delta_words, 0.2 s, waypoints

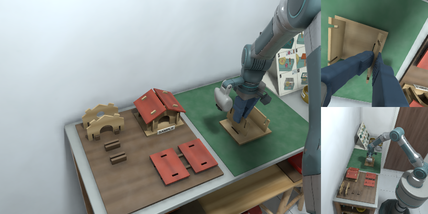R 306 703 735, 0 100 -1, -90 0 -45, 4. Base. Camera 778, 3 67 74, 100 -5 0

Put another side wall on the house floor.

R down 4 tipaway 0 close 4
